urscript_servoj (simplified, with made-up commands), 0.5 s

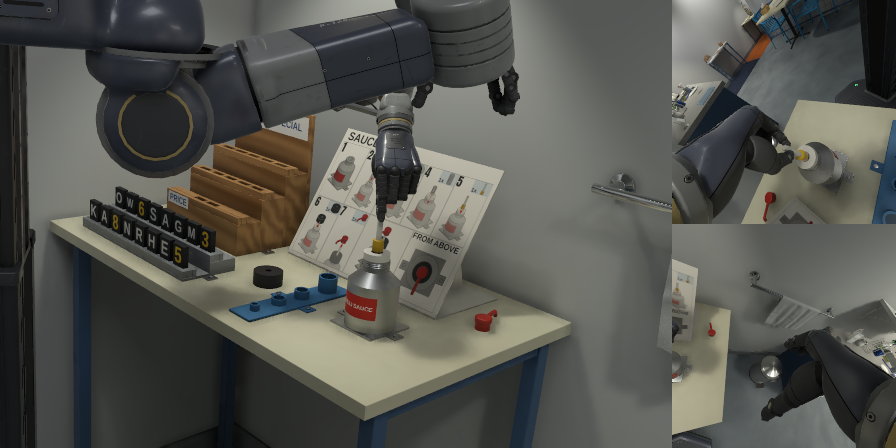R joints 2 111 -73 79 71 -102 73, 491 63 436, 0 0 -100, 100 0 0, 96, tips 15 -12 123, 21 106 124, 4 106 125, -13 107 122, -28 104 102. L joints 59 74 -73 69 108 -100 -87, 469 299 209, -2 -4 -100, 17 98 -4, 0, tips 15 -36 124, 16 -55 126, 6 -45 63, -10 -42 56, -22 -42 51. Torso joints 627. Base. Camera 68 -1006 589, 23 93 -29, 97 -21 8
right: servoj([0.0352, 1.9406, -1.2781, 1.3839, 1.2430, -1.7750, 1.2778])
right: rq_move(0)
right: set_thumb([0.015, -0.012, 0.123])
right: set_index([0.021, 0.106, 0.124])
right: set_middle([0.004, 0.106, 0.125])
right: set_ring([-0.013, 0.107, 0.122])
right: set_little([-0.028, 0.104, 0.102])
left: servoj([1.0280, 1.2840, -1.2766, 1.2084, 1.8905, -1.7414, -1.5103])
left: rq_move(255)
left: set_thumb([0.015, -0.036, 0.124])
left: set_index([0.016, -0.055, 0.126])
left: set_middle([0.006, -0.045, 0.063])
left: set_ring([-0.010, -0.042, 0.056])
left: set_little([-0.022, -0.042, 0.051])
set_torso([0.627])
set_base([0.000, 0.000, 0.0000])

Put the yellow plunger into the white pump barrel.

right: servoj([0.0342, 1.9404, -1.2788, 1.3819, 1.2426, -1.7744, 1.2768])
left: servoj([1.0286, 1.2696, -1.2829, 1.2058, 1.8780, -1.7341, -1.5204])
left: set_thumb([0.016, -0.048, 0.120])
left: set_index([0.018, -0.043, 0.122])
left: set_ring([-0.010, -0.042, 0.057])
